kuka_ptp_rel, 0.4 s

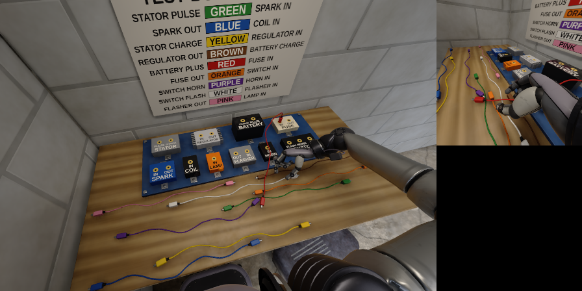R joints 108 90 52 91 -32 -71 -45, 362 -299 84, -44 53 -72, 76 64 0, 14, tips 13 20 104, 13 58 105, 5 37 62, -8 34 55. Torso joints 795. Base. Head -14 52. Camera 123 -21 611, 60 -15 -78, -25 -97 0

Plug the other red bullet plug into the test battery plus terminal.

PTP_REL {A1 -5.10, A2 -11.66, A3 -2.00, A4 -1.35, A5 2.51, A6 0.01, A7 -10.57}
GRIP(14.3)
